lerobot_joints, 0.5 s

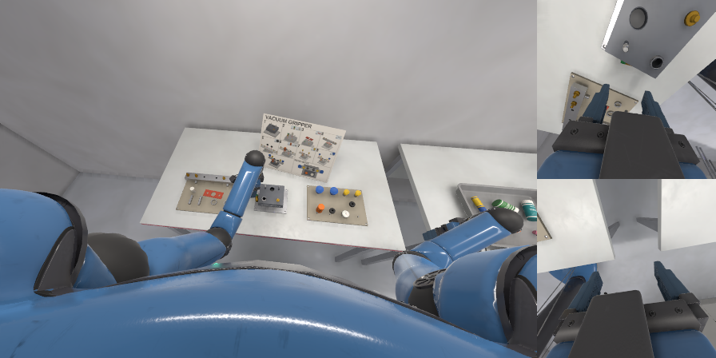R joints 60 27 76 0 -103 -60, 336 -661 150, 0 0 -100, 0 -100 0, 94. L joints -15 14 90 -7 -109 -58, 489 129 123, -6 13 -99, -95 -32 1, 59. Torso joints 834. Base. Head 6 59. Camera 97 7 894, 51 5 -86, 10 -99 0
{"right_j1.pos": 60.2, "right_j2.pos": 26.7, "right_j3.pos": 75.8, "right_j4.pos": 0.0, "right_j5.pos": -102.5, "right_j6.pos": -60.2, "right_grip.pos": 100, "left_j1.pos": -15.4, "left_j2.pos": 13.5, "left_j3.pos": 90.3, "left_j4.pos": -6.9, "left_j5.pos": -109.0, "left_j6.pos": -57.9, "left_grip.pos": 63, "t1.pos": 834.0, "forward.pos": 0.0, "left.pos": 0.0, "turn_left.pos": 0.0, "pan.pos": 5.9, "tilt.pos": 59.2}

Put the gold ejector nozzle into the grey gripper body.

{"right_j1.pos": 60.2, "right_j2.pos": 26.7, "right_j3.pos": 75.9, "right_j4.pos": 0.0, "right_j5.pos": -102.6, "right_j6.pos": -60.2, "right_grip.pos": 100, "left_j1.pos": -15.4, "left_j2.pos": 14.7, "left_j3.pos": 80.1, "left_j4.pos": -9.5, "left_j5.pos": -101.9, "left_j6.pos": -67.2, "left_grip.pos": 63, "t1.pos": 834.0, "forward.pos": -0.2, "left.pos": 0.2, "turn_left.pos": 0.0, "pan.pos": 5.9, "tilt.pos": 59.2}
